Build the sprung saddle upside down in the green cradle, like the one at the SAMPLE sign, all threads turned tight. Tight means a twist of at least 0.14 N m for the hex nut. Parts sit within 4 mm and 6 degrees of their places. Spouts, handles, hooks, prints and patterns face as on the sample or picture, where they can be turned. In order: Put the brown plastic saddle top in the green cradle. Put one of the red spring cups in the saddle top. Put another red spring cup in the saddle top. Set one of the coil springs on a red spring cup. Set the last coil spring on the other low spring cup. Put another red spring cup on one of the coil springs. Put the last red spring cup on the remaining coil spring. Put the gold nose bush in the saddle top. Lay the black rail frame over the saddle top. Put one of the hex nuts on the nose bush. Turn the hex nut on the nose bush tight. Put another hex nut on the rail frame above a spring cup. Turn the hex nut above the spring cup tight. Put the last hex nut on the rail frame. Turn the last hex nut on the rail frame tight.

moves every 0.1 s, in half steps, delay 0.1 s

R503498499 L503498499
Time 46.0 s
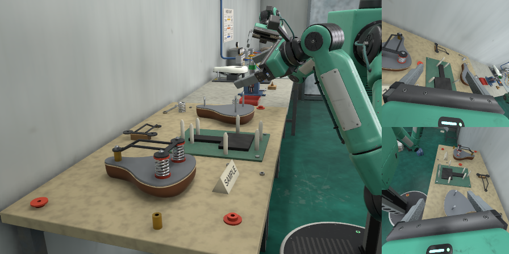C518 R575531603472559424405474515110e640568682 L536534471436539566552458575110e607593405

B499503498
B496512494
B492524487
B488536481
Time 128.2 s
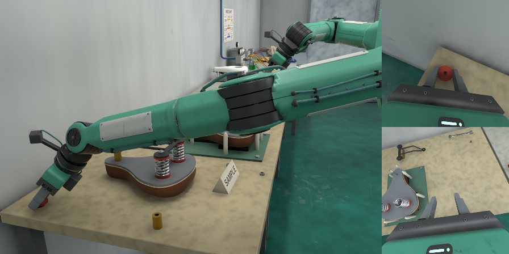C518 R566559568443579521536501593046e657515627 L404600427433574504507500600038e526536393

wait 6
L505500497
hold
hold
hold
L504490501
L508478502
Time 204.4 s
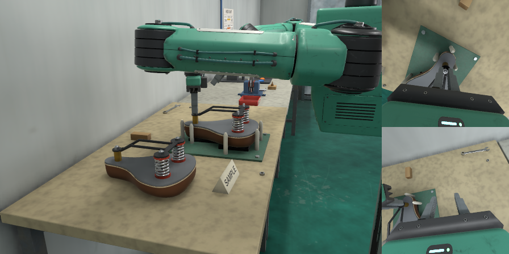C518 R522559570443579521536501593046e613515628 L502576528498600500515501599012e483514436

L501498498500614500500
L501498498500614500500
L501498498502614501500e500502500
L501498498502614501500
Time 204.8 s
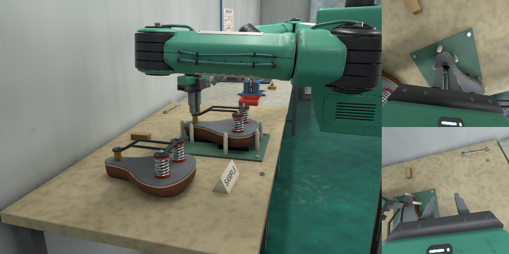C518 R522559570443579521536501593046e613515628 L502576528499600499589501546012e483515436

L501498498500614500500
L501498498500614500500
L501498496500614500500
L501498496502614501500
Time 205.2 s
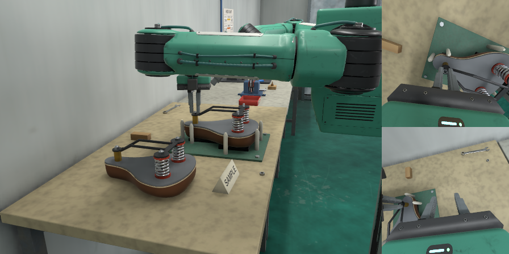C518 R522559570443579521536501593046e613515628 L502576528499600499594501465012e483516436

L501498496502614501500
L501498496500612500500
L501498498499612502500
L503498499500614500500e502498507
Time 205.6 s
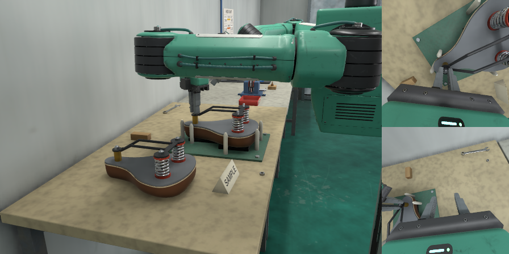C518 R522559570443579521536501593046e613515628 L502576527498600499538500407012e483518436

L501498498500614500500
L501498498500614500500
L501498498502614501500
L501498498502606501500
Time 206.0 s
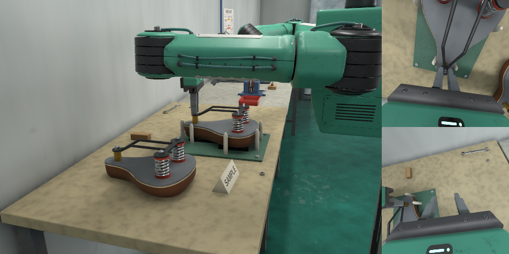C518 R522559570443579521536501593046e613516628 L502576528499600499466499406012e483517436

L501498496500570500500
hold
hold
hold
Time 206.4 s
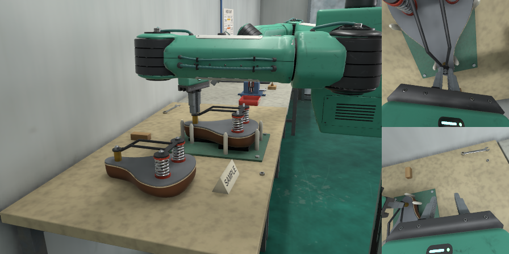C518 R522559570443579521536501593046e613516628 L502576528499600499432499426012e483518436

hold
hold
hold
L502498494
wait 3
L501498496500502500510
L501498496500502500505
hold
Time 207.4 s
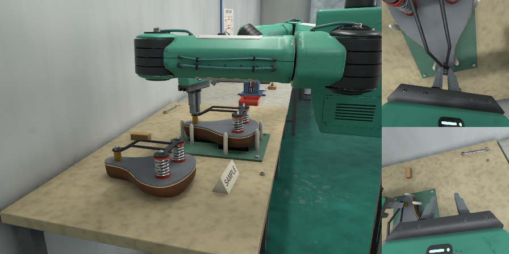C518 R522559570443579521536501593046e613516628 L502576527499600500432499426020e483518436

hold
hold
hold
hold
R498500508501498498484 L501490496
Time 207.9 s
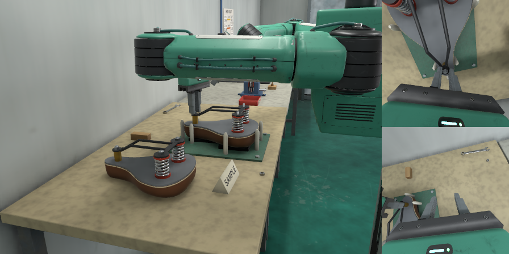C518 R522559570443579521536501593046e613516628 L502576527499600499432499427017e483518436

R493502523500494494500 L501478492
R487506546499490489500 L496464480500492500500
R481512565499486483500 L491456463500484500500
R476518579499482479500 L485454443500476500500
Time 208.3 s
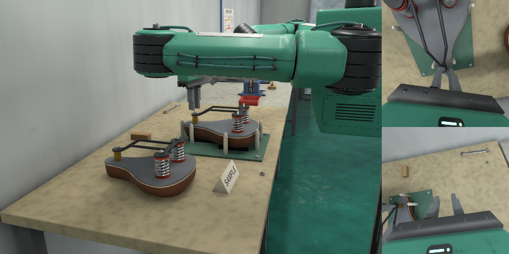C518 R519561579448583517530499595030e618516629 L501570524499600499436499423017e482515432

R474520586499482479500e513496500 L481460424500468500500
R474524586499482479500 L476466414500464500500
R473526588501480479500 L474470412500464500500
R474532586501480479500 L476476412500464500500
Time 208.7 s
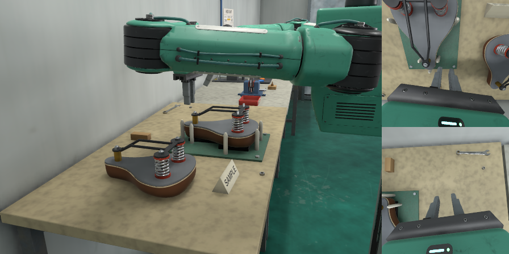C518 R513566598460591510516496599030e620516629 L496563507498600500457499410017e480511415

R474532586498482480500 L476480412500462500500e504486411
R476536585498482480500 L476482412500462500500
R477538583501482479500 L476486412498464499500
R475540582501482479500 L476490412498464499500
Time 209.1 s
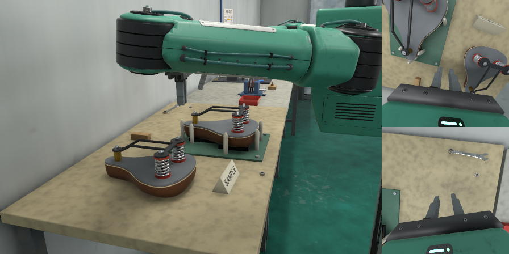C518 R507574617473596504502496600030e613518628 L491559489498600500483499401017e482509395

R476542580500482481500 L476492412500462500500
R478546579500482481500 L476496412500462500500
R479546577500482481500 L476500414500464500500
R477550577500484481500 L476504419500466500500e528502427
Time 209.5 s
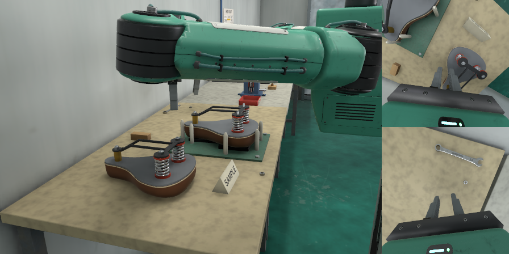C518 R502584634487599501488498599030e601521626 L486558471498600500510500401017e487510377

R478552575500484481500 L480506426498468499500
R482550561501486485500 L486504445498476499500
R487544546501490490500 L492502466500486500500
R495532528502494494500 L497500484
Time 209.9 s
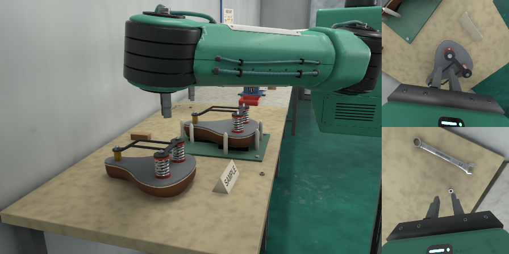C518 R497595648498600500478500598030e586526620 L482560459499600499528500404017e492511366

R499518510 L502498494
R501506503
hold
hold
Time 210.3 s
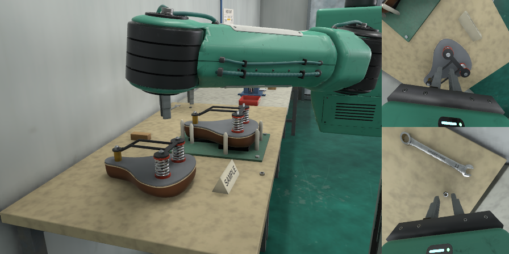C518 R497597650499600500477500597030e584527619 L482560458499600499528500404017e493511365

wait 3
L502500501
hold
L500498500
hold
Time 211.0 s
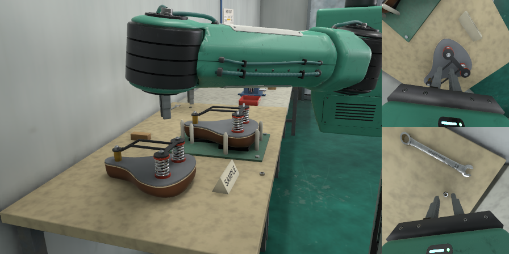C518 R497597650499600500477499597030e584527619 L482560458499600499528500404017e492511365

hold
R501504498
R501512498
R501520498501498498500
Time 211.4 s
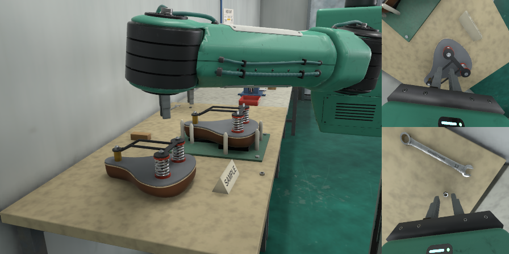C518 R497598650499600500477499597030e584527619 L482560459499600499528500404017e492511366

R503524499
R501518498
R501510498
hold
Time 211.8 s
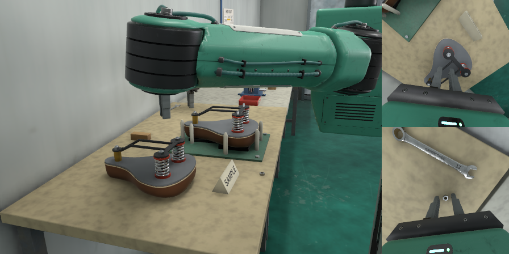C518 R497603650500600501476499597030e583530618 L482560459499600499528500404017e492511366

hold
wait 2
R503496499500500500470
hold
R503498499
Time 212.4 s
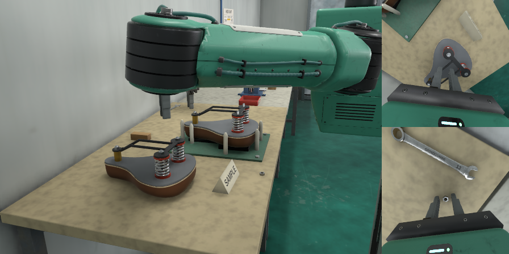C518 R496603650500600501476499597017e582530618 L482560459499600499528500404017e492511366

hold
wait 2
R503488497
R504476493500498500500
R507462479500492500500e511478506
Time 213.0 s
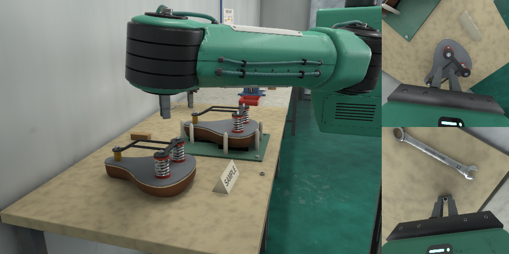C518 R497602650500600501476499597012e583529619 L482560459499600499528500404017e492511366

R511452459500486500500e520472511
R517450436500476500500e531470514
R523454417500468500500
R526460408500464500500
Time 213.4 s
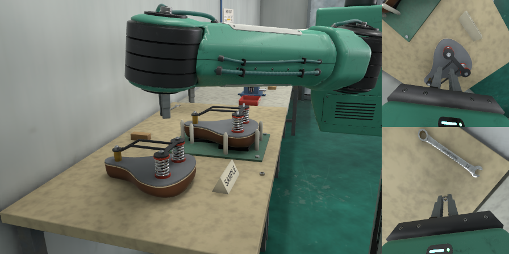C518 R499593640499600501463499593012e591522622 L482560459499600499528500404017e492510366

R527462406498464499500
R525464405498464499500
R525464403499462497500
R526464401499462497500
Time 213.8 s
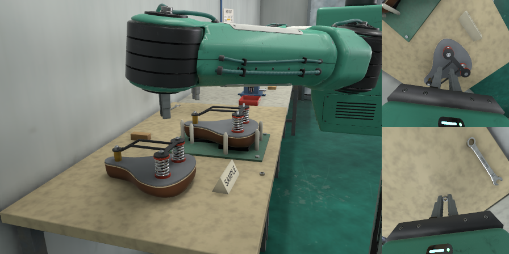C518 R505586620499600501440499580012e598519625 L482560459499600499528500404017e492510366

R526466401498462499500
R525470403500462500500
R525470403500464500500
R525472403498464499500e489486496
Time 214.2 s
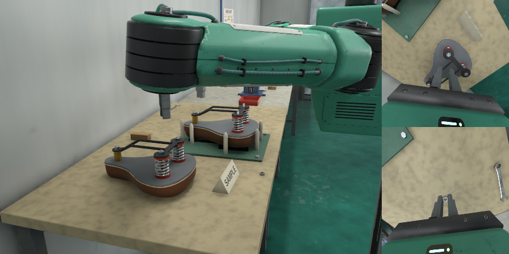C518 R510579599499600501420499560012e599517625 L482560459499600499528500404017e492510366

R526472401499462497500e483484494
R526474401501462498500e477486493
R525474403500464500500e473492491
R525474403498464499500e466488487
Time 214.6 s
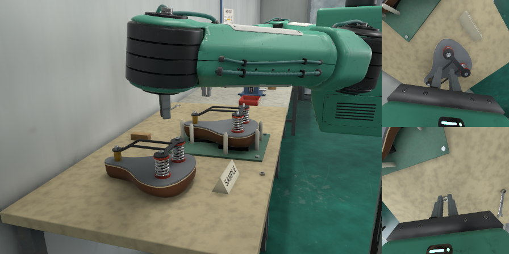C518 R516574579500600501407500537012e595514624 L482560458499600499528500404017e492510366

R525478403498464499500
R526480401498462499500
R524478401498462499500
R525482403500464500500
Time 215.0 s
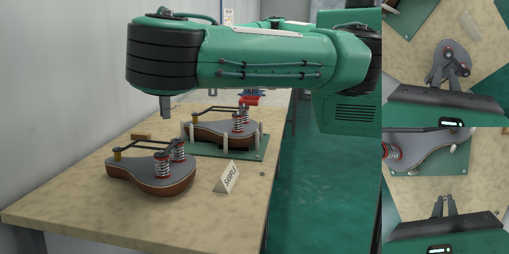C518 R521569558500600500401500510012e587512620 L482560458499600499528500404017e492511366

R525482403500462500500
R527482404498462499500e441484468
R527484404498464499500e438480463
R525486403498464499500e434486457
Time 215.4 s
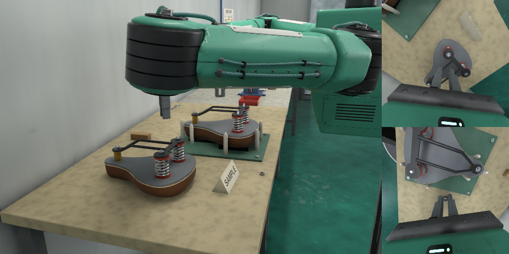C518 R527566538500600501402500483012e575508614 L482560458499600499528500404017e492510366

R526488401498462499500
R526488401500462500500 L502498501
R527490404500464500500
R526494409498466499500
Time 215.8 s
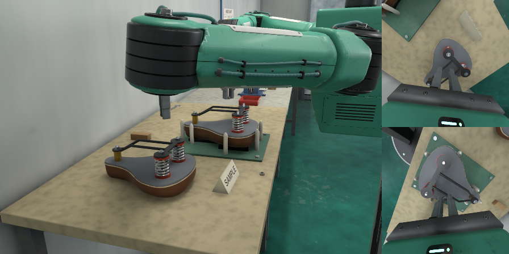C518 R532564518500600501410501457012e560506602 L482560458499600499528500404017e492511366

R522498425498472499500
R517508449498480499500
R510514470500488500500
R506514487
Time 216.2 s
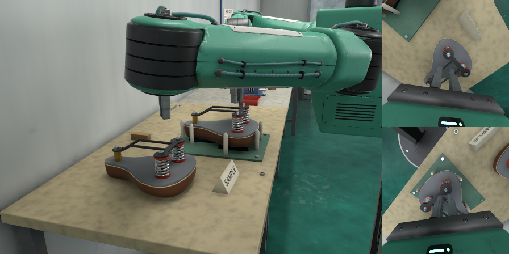C518 R536564503501600500420501441012e551506593 L482560458499600499528500404017e492511366

R503510499500496500500
R503504503498480499500
R503500503498460499500e503504503
R502498501499432502500
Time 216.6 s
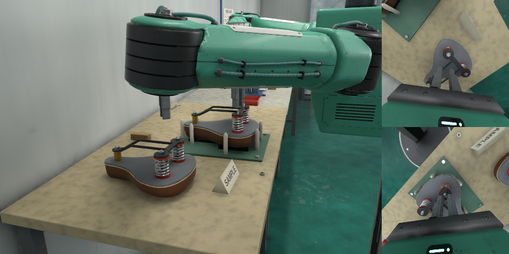C518 R536566503501600500427501432012e551507593 L482560458499600499528500404017e492511366

R502498501499408502500
R504500501500398500500
R503500503501396498500
R503498503500398500500e501508503
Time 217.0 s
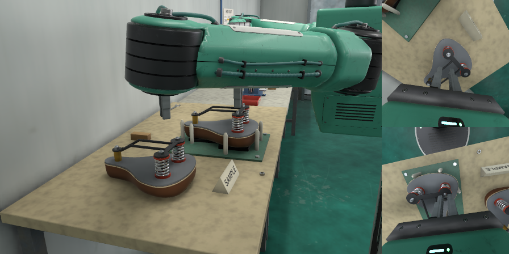C518 R536566503501600500485500401012e551511593 L482560458499600499528500404017e492511366

R502498501500398500500
R502498501500396500500
R502500501500394500500
R501498503500394500500
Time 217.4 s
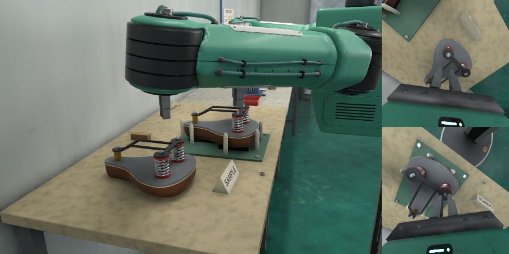C518 R536566503501600500548500412012e551512593 L482560458499600499528500404017e492511366

R503498503500400500500
R504498501500438500500
hold
hold
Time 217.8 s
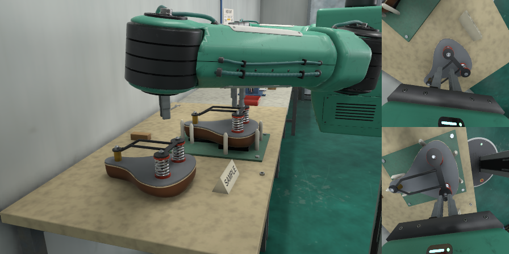C518 R536566503501600500592499461012e550515593 L482560458499600499528500404017e492511366

R502500501500500500500
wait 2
R502500501
R502502501499500502500
R502506501
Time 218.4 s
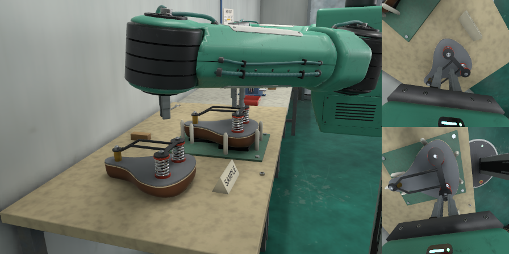C518 R536567503501600500592499461012e550515593 L482560458499600499528500404017e492511366

R504508501
R502508501497500501500
R502508501
R504510501
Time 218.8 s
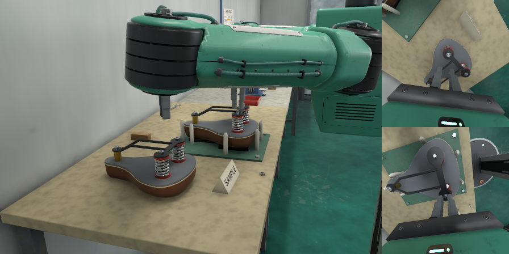C518 R536568503500600499592500461012e551517594 L482560458499600499528500404017e492511366

R504510501
R502510501
R502506501
R502502501
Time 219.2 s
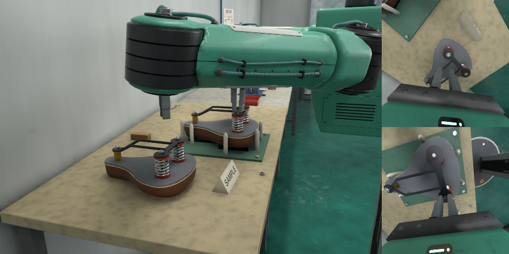C518 R536570503500600499592500461012e551518594 L482560458499600499528500404017e492511366

hold
hold
R502500501500530500500e501496503
R502500501500564500500
R504500501500592500500
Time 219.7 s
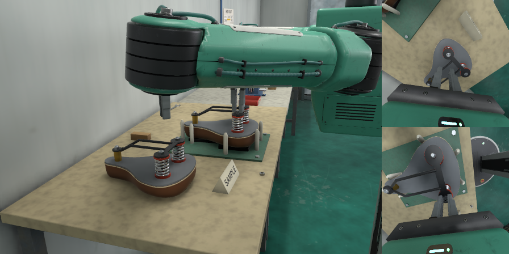C518 R536571503500600499589500454012e551518594 L482560458499600499528500404017e492510366

R504500499498606499500e502494501
R504500499498612499500
R504500499498612499500
R504500499499612497500e501492498
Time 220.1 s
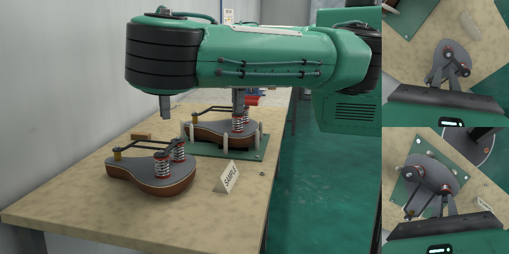C518 R536571503499600499525499403012e551516594 L482560458499600499528500404017e492511366

R503500499499614497500
R503500499498614499500
R503500499498612499500
R503500499498614499500
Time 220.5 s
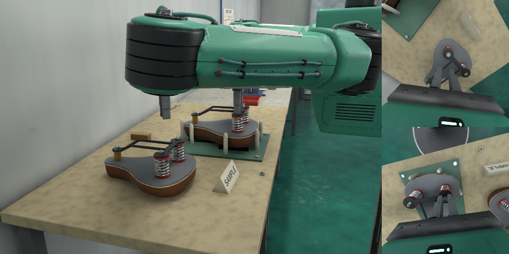C518 R536571503500600499454499411012e551514594 L482560458499600499528500404017e492511366

R503500499498614499500e501494498
R503500499498614499500
R503500499498614499500
R503500499498614499500e502492501
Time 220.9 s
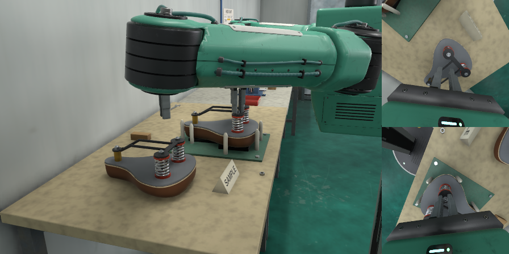C518 R536571503500600500401500484012e551513594 L482560458499600499528500404017e492511366

R503500499498614499500
R502500501498612499500
R502500501498612499500e503492499
R502500501498614499500
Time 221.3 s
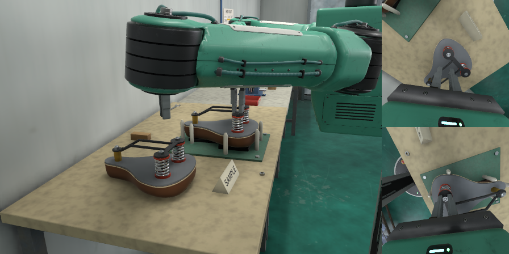C518 R536571503500600499422500562012e551510594 L482560458499600499528500404017e492511366

R502500501498614499500
R502500501498614499500
R502500501498614499500e503488499
R501500503498614499500
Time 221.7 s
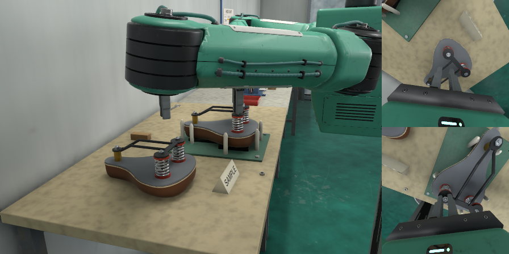C518 R536571503500600499494501600012e551508594 L482560458499600499528500404017e492511366

R501502503498614499500
R503502503500614500500
R503502503500614500500e502488501
R503502503498614499500
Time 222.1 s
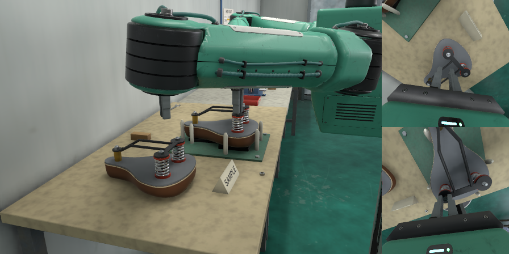C518 R536571503500600499562501578012e552506594 L482560458499600500528500404017e492511366

R503502503498606499500
R503502503500568500500
hold
hold
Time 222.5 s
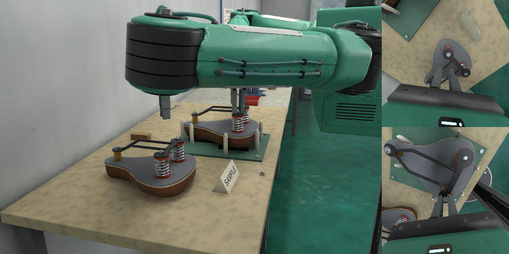C518 R536571503499600499598501518012e552504593 L482560458499600499528500404017e492511366

R503500503500500500500
hold
R503502503500498500510
R502502501501498498508
R502500501501496498500
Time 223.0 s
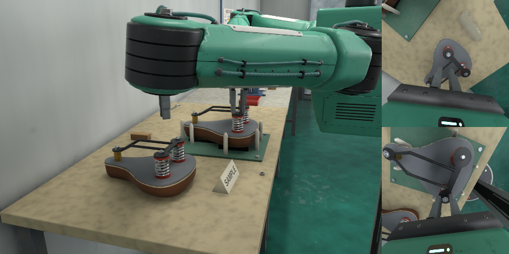C518 R536571503500600499598500518022e552504594 L482560458499600499528500404017e492511366

R503498499502474501500
R503498499502448501500
R502498501500418500500e500504500
R502498501500398500500
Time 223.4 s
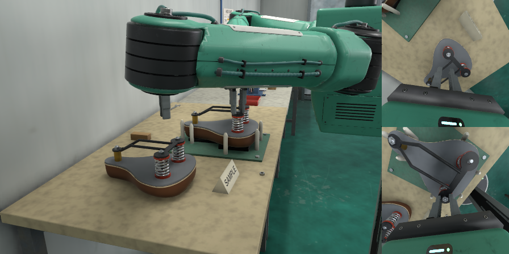C518 R536571503501600500586500551020e551505593 L482560458499600499528500404017e492511366

R502498501499388502500
R502498501499386502500
R502498501500386500500
R504498501500388500500
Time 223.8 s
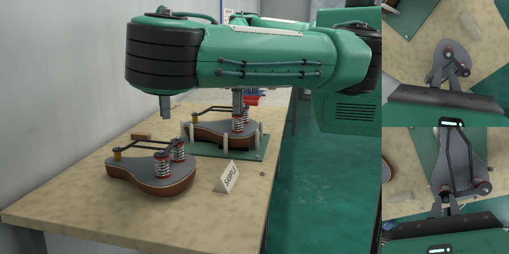C518 R536571503500600500520500598020e551508593 L482560458499600499528500404017e492511366

R502498501500388500500
R502498501500386500500e501510504
R502500501500384500500
R502500501499384502500
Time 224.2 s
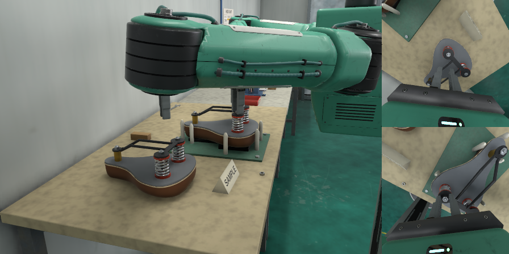C518 R536571503501600500450501587020e551510594 L482560458499600499528500404017e492511366

R502498501499386502500
R504498501500386500500e500506500
R504498499500386500500
R503498499500388500500
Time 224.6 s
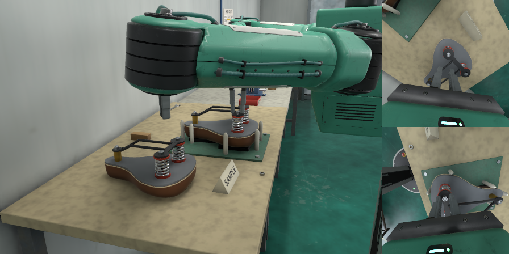C518 R536571503500600500401500511020e551512594 L482560458499600499528500404017e492511366

R502498501500386500500
R502500501499386502500
R502500501499386502500
R502498501500386500500e500504500
